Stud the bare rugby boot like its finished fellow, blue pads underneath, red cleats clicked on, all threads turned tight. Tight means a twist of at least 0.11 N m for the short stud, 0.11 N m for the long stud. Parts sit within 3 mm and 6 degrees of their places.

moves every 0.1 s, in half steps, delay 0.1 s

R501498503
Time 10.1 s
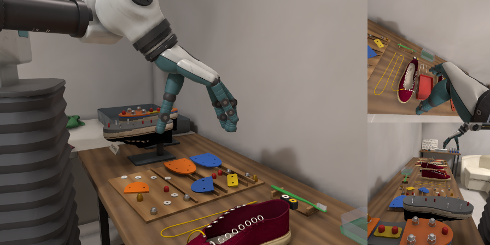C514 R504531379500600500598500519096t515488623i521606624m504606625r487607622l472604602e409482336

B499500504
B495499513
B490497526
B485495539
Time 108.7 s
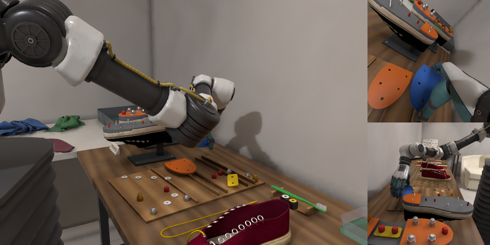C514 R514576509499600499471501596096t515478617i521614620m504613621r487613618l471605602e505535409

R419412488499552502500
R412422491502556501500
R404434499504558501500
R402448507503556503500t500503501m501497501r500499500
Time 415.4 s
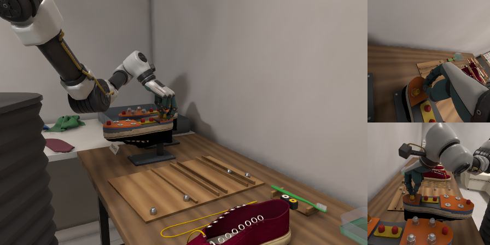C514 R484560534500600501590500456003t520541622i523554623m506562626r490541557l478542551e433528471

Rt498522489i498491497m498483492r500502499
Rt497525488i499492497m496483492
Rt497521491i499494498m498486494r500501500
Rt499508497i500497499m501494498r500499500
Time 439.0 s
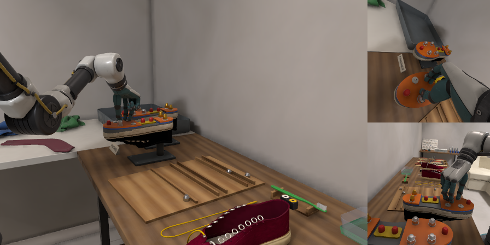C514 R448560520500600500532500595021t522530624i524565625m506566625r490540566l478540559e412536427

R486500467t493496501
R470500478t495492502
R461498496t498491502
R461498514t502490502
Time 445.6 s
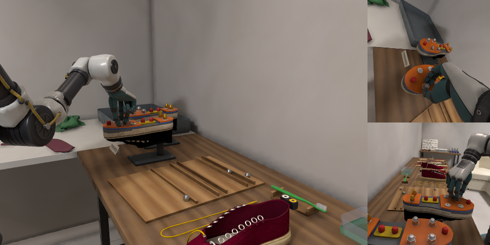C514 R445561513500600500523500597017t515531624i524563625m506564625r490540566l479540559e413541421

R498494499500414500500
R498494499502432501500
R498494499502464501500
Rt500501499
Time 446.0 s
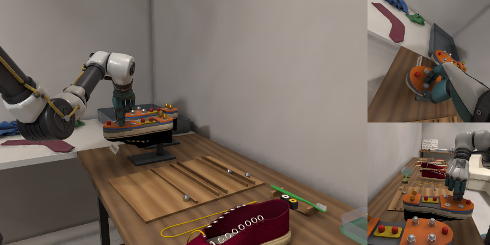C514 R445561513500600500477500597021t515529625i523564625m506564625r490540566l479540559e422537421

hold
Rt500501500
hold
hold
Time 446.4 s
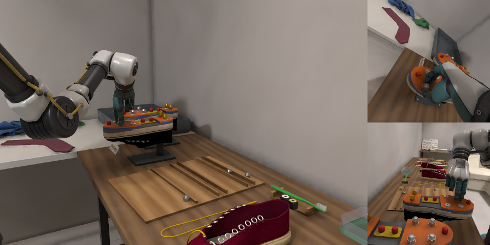C514 R445561513500600500472500596020t515530625i524564625m506564625r490540566l479540559e423537422

R496498499
hold
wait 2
Rt500506500i500496500m500496500
hold
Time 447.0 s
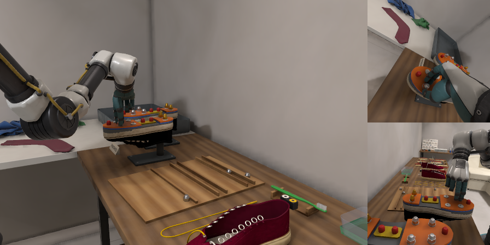C514 R445561513500600500472500596020t515530625i524564625m506564625r490540566l479540559e423537421

Rt500503500i500495500m500496500
Rt500500499i500495500m500496500
Ri500500499m500496500
R498498499t500503499i500499499m501500500
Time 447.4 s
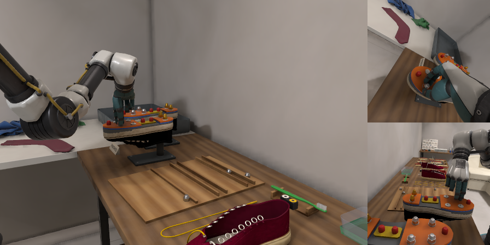C514 R445561513500600500472500596014t515532625i524560626m506560625r490540566l479540559e423537421

Rt501512497i499496498m500498498r500500499l500500499
Rt502519494i499492498m500495497r500500497l500500497
R498496499500506500500t502519494m499493497
R498496499500540500500i498492498r500500497
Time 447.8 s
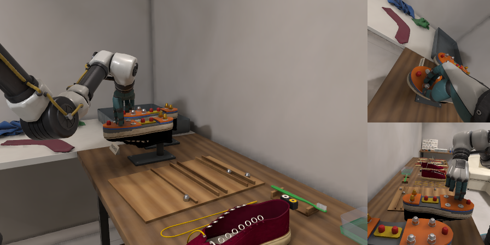C514 R445561513500600500472500596011t515533624i524559625m506559625r490540565l479540558e423537421

R496496501500580500500i498491497r500500497l501500498
R496496501501604498500t502520493i498490496m500494497l501501498
R498496499501608498500t504522492i498489496m500493497r500500497l501501498
R498496499501610498500t506523491m500492496r500500497l500500498
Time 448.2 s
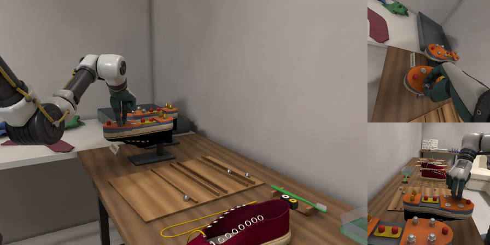C514 R444561513500600500526500597009t512534624i525558625m506558624r490540561l479540555e408541421

R500496500500610500500m500491496l500500498
R500496500498612499500t509522492r500501497l500500498
R501496498499610497500
R498496499499610497500t512522492m499490495l500501498
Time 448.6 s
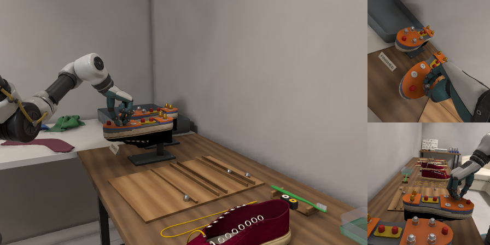C514 R444561513499600500580501560008t509535623i525557625m506559625r490540559l479540553e399538427

R496494501501610498500
R496494501500610500500t514521492i497491496r499501499
R497494501500606500500
R499494502498590499500t516520493i496489496r499501499
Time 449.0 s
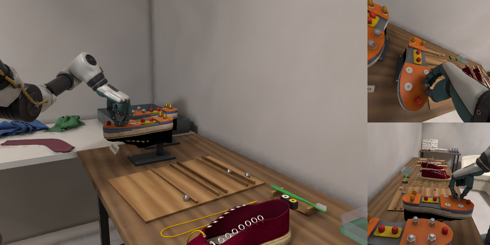C514 R444561512500600501598501480005t507538623i525557625m506558624r490541557l478541551e398524443

R499494502498576499500t519520493r500502499
R497494501500566500500t512519493i497491497m500492496
R496494499502552501500
R497494497
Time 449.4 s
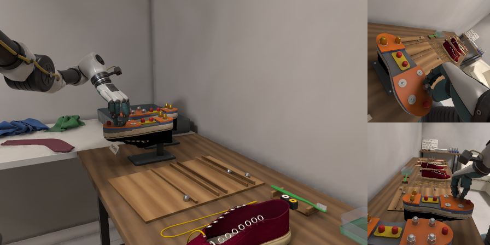C514 R445561513501600500575500434003t503540621i524556625m506559625r490543556l478541551e402507453

R497494497499510502500
hold
hold
hold
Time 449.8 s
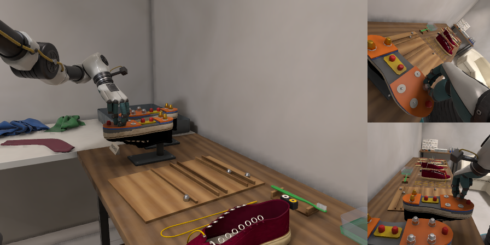C514 R444561512500600500570499429001t503541621i524557625m506557624r490543556l478541551e403505454

hold
Rt512514495i498490496
Rt511507498i499494497m500497498r500499502l500500501
Rt511495502i499501499m500504501r500499504l501499505
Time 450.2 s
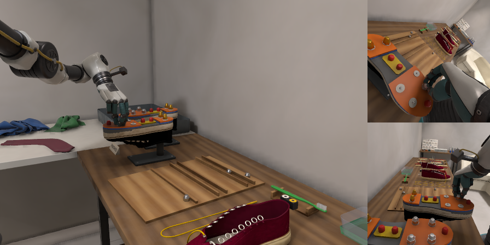C514 R444561512500600499570499429000t505543620i524558625m506556623r490543556l478541551e403505454

Rt510487504i500505500m500508502r500496507l501497506
Rt511486504i500506500m500509502r500498508l501498507
R501494503t513487504m500505502r500499505l500499504
Rt507494501m500502500r500501503l500500503
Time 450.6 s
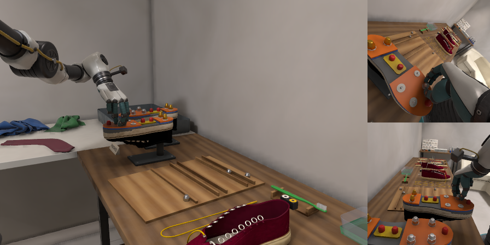C514 R444561513500600500570500429020t515529625i524564625m506564625r490540565l479539558e403505454

Rt501499500
Rt498502500i500500501r500500501
R495494496
R496494499500496500500i500499500
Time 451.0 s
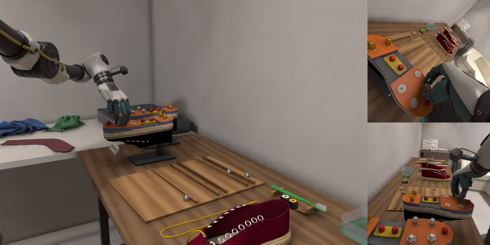C514 R445561513500600500570500429022t516528625i524565626m506565625r490540566l479539560e403505454

R498496499500474500500
R498498499500452500500
R498498495500440500500
R497496497501430498500
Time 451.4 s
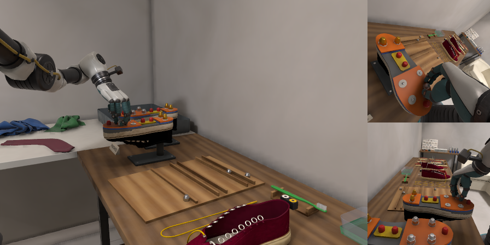C514 R445561513500600500587500450020t516529625i524564625m506565625r490540566l479539560e400516448

R497498497501412498500
R496498499500394500500
R499498497500384500500
R501496498501382498500
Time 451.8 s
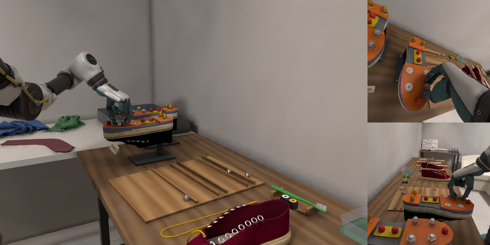C514 R444561513499600500599501517020t516529625i524564625m506565625r490540566l479539560e396532434

R501496498501382498500
R498496499501394498500
R496496499501438498500
R496496499
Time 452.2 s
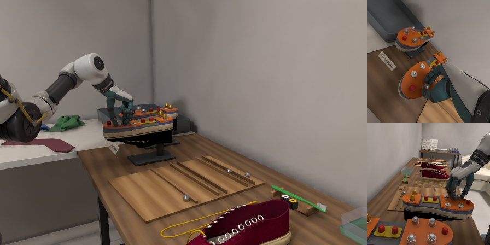C514 R445561512501600500566500575020t516529625i524564625m506565625r490540566l479539560e401540424

R496496501500496500500
hold
hold
Rt499504499i500498500m500498500
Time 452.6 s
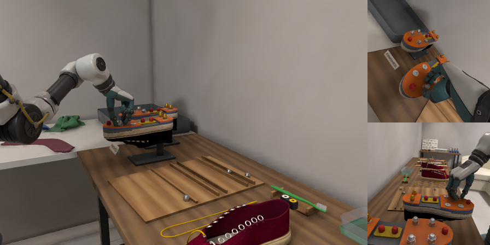C514 R444561513501600500565500576020t516529625i524564625m506565625r490540566l479539560e401540424

R499496497t499506499i500496500m500496500
Ri500496500m500496500
Rt500501500i500495500m500496500
Rt500503499i499500500m500500499
Rt501518494i498494497m500494497r500500498l500501498
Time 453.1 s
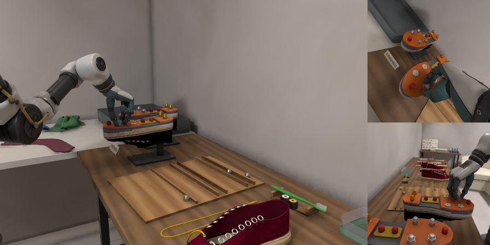C514 R444561513501600500565500576014t515531625i524559625m506560625r490540566l479539560e401540424

Rt504534485i497486494m499487493r500500497l501500497
Rt506543475i497480490m499481490l501500497
R500494500502502501500t506543474i497480490m499481489r500500497l501500497
R503496499500534500500t505542475i496481491m500480489r500500497
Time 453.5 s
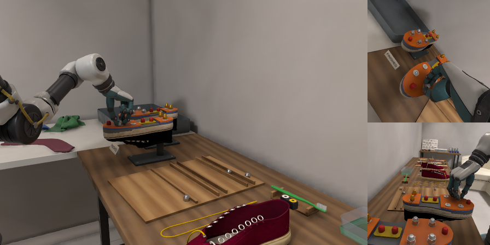C514 R444561512500600500565500576005t517536623i525556623m502557623r490540563l479539557e401540424

R503494499500578500500t504539477i495483492m503483491l500500498
R501494503500608500500t502533484i494487495m502489495r500500497l500500498
R501494504501616498500t501526488i492491496m501492496l500500498
R504496501501620498500t505522491i496493497m503493497r500501497l500501498
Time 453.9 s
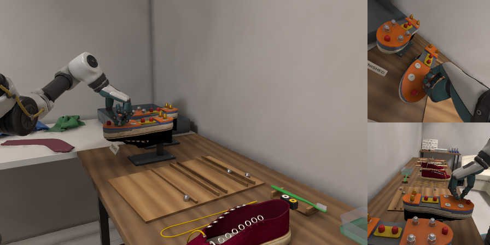C514 R444561512499600500597501523005t511538623i526556624m504558624r490540559l479539554e396533433

R504496499501618498500t507518494i496494498m501492497l500501498
R506496496500604500500t511514496i497497499m501491497
R505496493500586500500t514514496i498499500r499501498l500501499
R503498491500574500500t517514495i498502500l500501499
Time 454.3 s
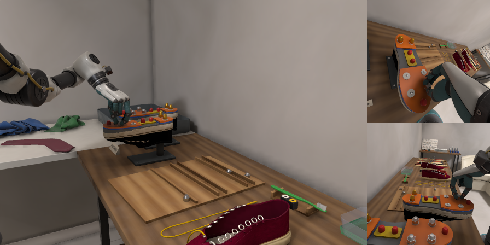C514 R444561514500600501589500454005t505538623i524552623m506563625r490541557l479540552e399518447

R502498488500566500500i499503501r499501499
R498500487498544499500t509517494m499484493r500502499l500501499
Rt506523490i499497499m499482491
R496504492497506501500t500520491i499494497r500501500
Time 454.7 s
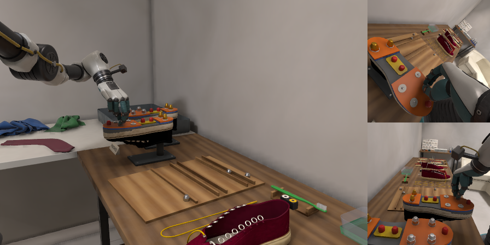C514 R445560513501600501571500429002t521539623i523554624m505559624r490543556l478542551e403506454

R496506492499502502500t498522490i499493497m500484492
Rt498524489i498492496m500487494
Rt498523489i498492497
Rt497522490i498493498m499488495
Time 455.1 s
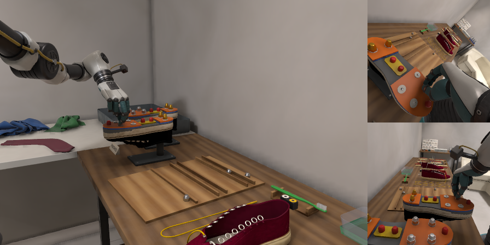C514 R445560513500600501570500429002t521539623i523553623m507559624r490543556l478542551e403505454

Rt499512496i499496499m499493498
Rt500501500i500500499m500499500
Rt501498500i501503500m500502500
R494506494t500496500i501505500m501504500
Rt498493500i501508501m500506500r500499502l500499501
R496504494t495491501i500511502m500507501r500497503l500498504
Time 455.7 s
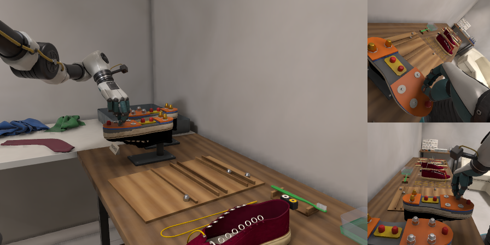C514 R445560513500600501570500429005t522537623i523554623m506561624r490543556l478542551e403505454

Rt493490501i500512502m500503500r500497504l501497504
Rt492492501i500506502m500500501r500499506l501499505
R497494497t496497501i500501501r500500505
R497492497t499501500r500499503l500500502
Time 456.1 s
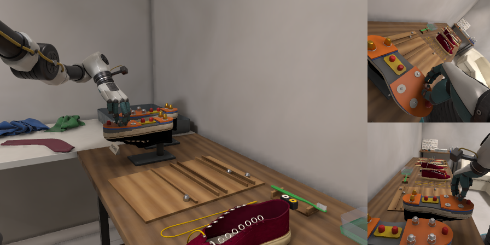C514 R445561512500600500570500429026t514526624i524567625m507566625r490540562l478539556e403506454

R498488499t501503500r500500502l500500502
R498482499r500500502
R499474497l501500502
R497474497
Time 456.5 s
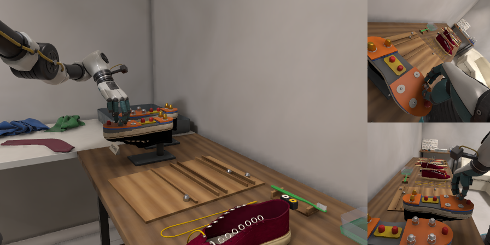C514 R445559513500600500570500429022t515528624i523565626m507565626r490540565l478539558e403506454

R499470497498500499500r500500501
R500460500497498497500
R511458498496494494500
R531468492495490492500
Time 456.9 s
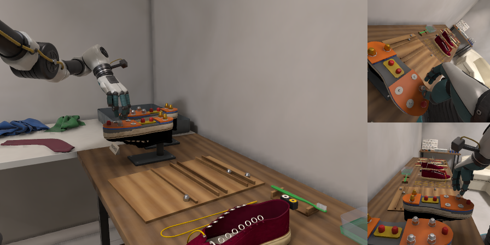C514 R445552513501600499571498429022t515528624i523565626m507565626r490540566l479539559e403505454

R557486478495490490500
R576508460500492489500
R583526441
R580534425504502495500
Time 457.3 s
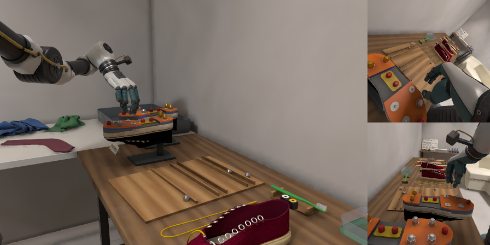C514 R456551509507600497575493434022t515528624i523565626m507565626r490540566l479539559e407510451

R575536417505508498500
R567540414504510499500
R564544412504512499500
R562548410505512498500
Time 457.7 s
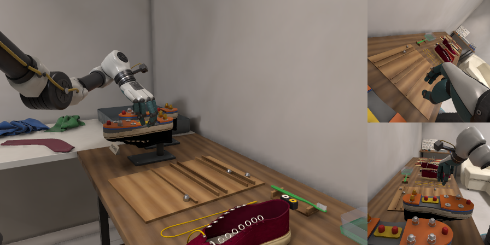C514 R472559493508600500572494431022t515528624i523565626m507565626r490540566l479539559e416525439

R562548412505512498500
R562548412505510498500
R559548413507512498500
R558548410507514498500
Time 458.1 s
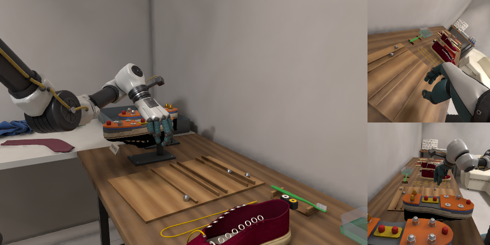C514 R485569475510599503566496425022t515528624i523565626m507565626r490540566l479539559e425535423

R555546407504520499500
R548542403502526505500
R539540404499536508500
R527540414495544513500
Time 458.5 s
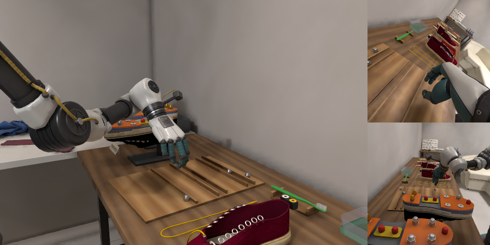C514 R498581454509599505553500415022t515528624i523565626m507565626r490540566l479539559e437539405

R514542437495542515500
R506542466496530511500
R498534487497518508500
R496516499
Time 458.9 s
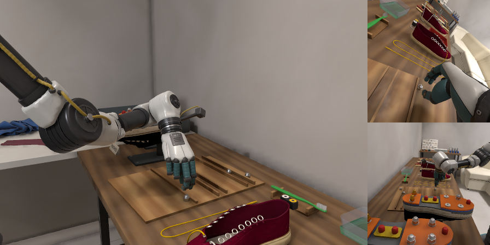C514 R501590443501600501530501405022t515528624i523565626m507565626r490540566l479539559e441536405

hold
hold
hold
hold
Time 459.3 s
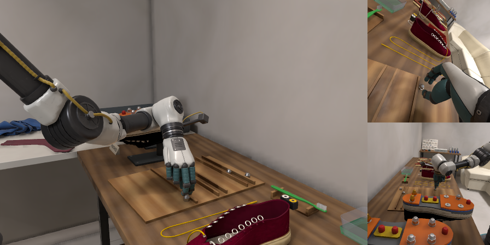C514 R501592443500600500528500404022t515528624i523565626m507565626r490540566l479539559e441536406

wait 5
R498506499
R498516499
R498520499
R498518499
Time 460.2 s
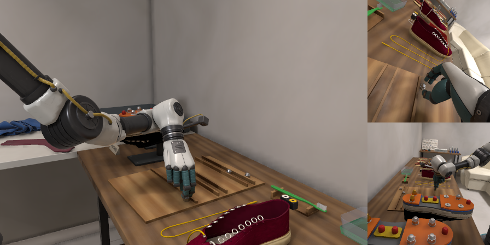C514 R501594443500600500528500404022t515528624i523565626m507565626r490540566l479539559e441536407

R498514499
R496510499
R496506499
hold
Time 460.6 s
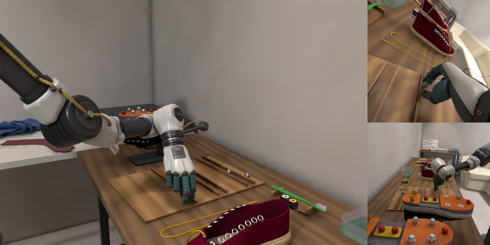C514 R501598443500600500528500404022t515528624i523565626m507565626r490540566l479539559e440536408

R498498499
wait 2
Rt500505500i500495500m500495500
hold
Rt500505500i500494500m500494500
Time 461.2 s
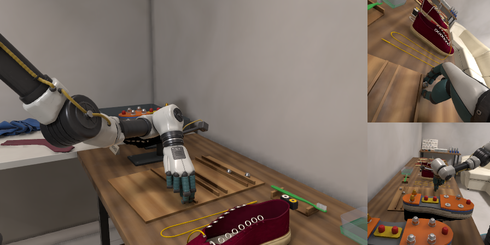C514 R501598443500600500528500404018t515530624i523564626m507563626r490540566l479539559e440536408

Rt501500500i500498500m500494500
Rt500499500m500494500
Ri500499499m500494500
Rm500494499
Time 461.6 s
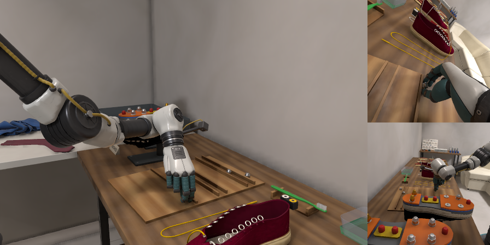C514 R501597443500600500528500404014t515531625i524562626m507556626r490540566l479539559e440536408

Rt501506499i500495499m500499499
Rt501510497i499494498m499499498r500500497l500500498
Rt501510497i499493498
Rm500497498r500500497l501500497
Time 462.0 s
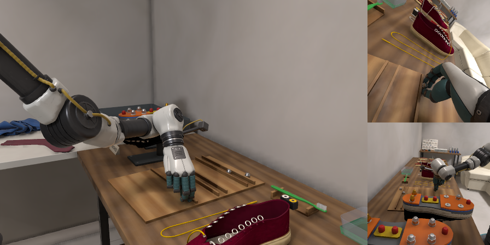C514 R501598443500600500528500404010t514533624i524561626m506553624r490540565l479539558e440536408

Rt502508498m500498499r500500497
Rr500500497l501501498
Rr500500497l500500498
R498496499
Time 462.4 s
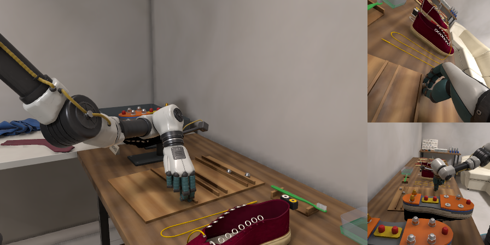C514 R501598443500600500528500404008t513533624i524561625m506552624r490540561l479540555e440536408

R498492499t503507499r500500497l500500498
R498488499t503506499m500499500l500501498
R498482499t503505499r500501498
R498470499501498498500m500500501r500502499l500501499
